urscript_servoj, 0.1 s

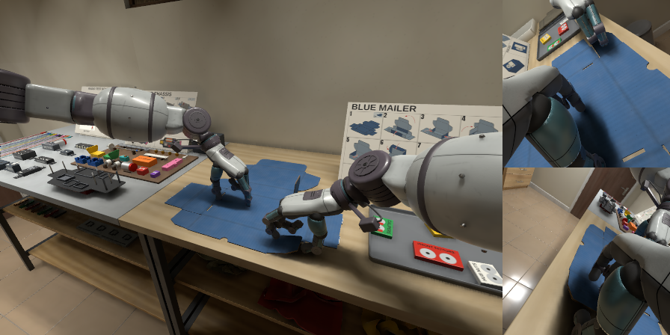R joints 73 58 -90 102 119 -41 -72, 549 -158 863, 0 20 -98, 2 98 20, 33, tips 24 21 137, 24 95 139, 8 54 93. L joints 80 38 -90 87 104 -49 -55, 663 55 872, 0 -1 -100, 1 100 -1, 55, tips 21 -7 153, 22 -109 155, 9 -54 92. Torso joints 548. Base. Camera 116 -264 1279, 82 38 -43, 40 -92 -4
servoj([1.2655, 1.0084, -1.5691, 1.7756, 2.0718, -0.7120, -1.2518]) # right
rq_move(185) # right
set_thumb([0.024, 0.021, 0.137]) # right
set_index([0.024, 0.095, 0.139]) # right
set_middle([0.008, 0.054, 0.093]) # right
servoj([1.3954, 0.6674, -1.5784, 1.5140, 1.8201, -0.8597, -0.9581]) # left
rq_move(138) # left
set_thumb([0.021, -0.007, 0.153]) # left
set_index([0.022, -0.109, 0.155]) # left
set_middle([0.009, -0.054, 0.092]) # left
set_torso([0.548])
set_base([0.000, 0.000, 0.0000])

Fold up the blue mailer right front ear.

servoj([1.2723, 0.9877, -1.5712, 1.7772, 2.0514, -0.7031, -1.2216]) # right
set_thumb([0.023, 0.022, 0.138]) # right
servoj([1.3770, 0.6658, -1.5731, 1.4983, 1.8309, -0.8497, -0.9865]) # left
rq_move(134) # left
set_thumb([0.022, -0.006, 0.153]) # left
set_index([0.022, -0.110, 0.155]) # left
set_middle([0.009, -0.054, 0.091]) # left
set_torso([0.547])
set_base([0.000, 0.000, -0.0001])
